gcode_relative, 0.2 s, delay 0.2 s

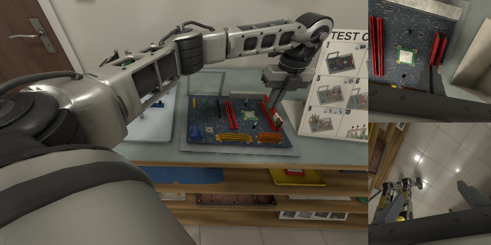R 334 -439 272, 0 0 -100, 0 -100 0, 110. L 570 146 71, 0 0 -100, 69 -73 0, 4. Base. Head 46 45. Camera 96 59 373, 49 51 -70, 72 -69 0

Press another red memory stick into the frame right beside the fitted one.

T2 G91 G1 X-0.4 Y0.9 Z-7.1 A0.0 B0.0 C0.0 S0.0
